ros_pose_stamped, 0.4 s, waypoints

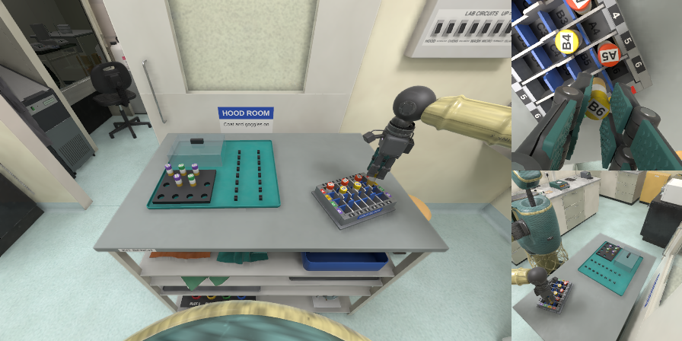R 692 -296 118, 1 -1 -100, 97 -25 1, 19. Head 11 42. Camera 133 15 554, 73 14 -66, 19 -98 0
pose: {position: {x: 0.6919, y: -0.2959, z: 0.1179}, orientation: {x: 0.791, y: 0.612, z: 0.002, w: 0.006}}
gripper: {position: 0.0194}
head: {pan: 0.187, tilt: 0.726}

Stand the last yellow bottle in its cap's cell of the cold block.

pose: {position: {x: 0.6923, y: -0.2959, z: 0.0874}, orientation: {x: 0.790, y: 0.613, z: 0.002, w: 0.006}}
gripper: {position: 0.0157}
head: {pan: 0.188, tilt: 0.726}
